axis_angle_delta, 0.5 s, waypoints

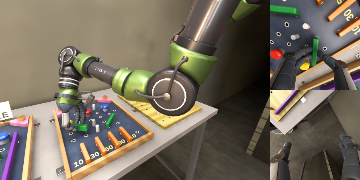R 685 -51 185, 0 0 -100, 100 0 0, 126, tips 0 -75 146, 12 74 147, -12 74 147. L 269 607 46, 7 -2 -100, -98 21 -7, 7, tips 0 12 144, 12 -12 146, -12 -12 146. Base. Camera -129 412 336, 93 -5 -36, -5 -100 0

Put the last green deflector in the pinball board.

right position: 0.0 0.0 0.0
left position: 0.0 0.0 -0.5; rotation: 0.79 0.36 -0.49 0.1; gripper: 0.0; thumb: 0.0 -1.9 -0.9; index: 0.0 1.6 -0.7; middle: 0.0 1.8 -0.9
base: 0.0 0.0 0.0
